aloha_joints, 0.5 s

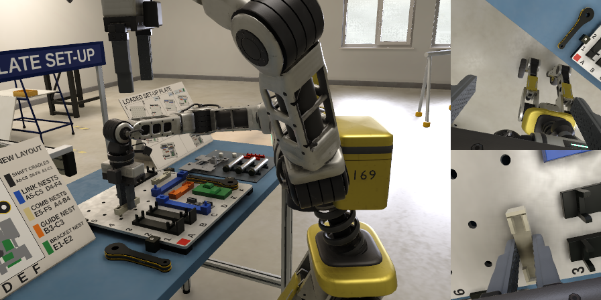R joints 79 30 -76 84 -100 97 -14, 505 -144 917, 0 0 -100, -92 40 0, 17. L joints -14 147 52 80 -34 114 -143, 334 226 1313, 0 0 -100, 0 -100 0, 110. Torso joints 387. Base. Camera 150 864 1403, 7 -95 -31, -100 -6 -4
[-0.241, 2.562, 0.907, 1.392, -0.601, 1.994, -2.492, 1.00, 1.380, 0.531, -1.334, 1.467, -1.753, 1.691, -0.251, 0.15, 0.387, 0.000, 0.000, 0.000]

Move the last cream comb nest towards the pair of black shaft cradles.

[-0.242, 2.562, 0.907, 1.392, -0.601, 1.994, -2.492, 1.00, 1.368, 0.533, -1.340, 1.464, -1.761, 1.677, -0.253, 0.08, 0.387, 0.000, 0.000, 0.000]
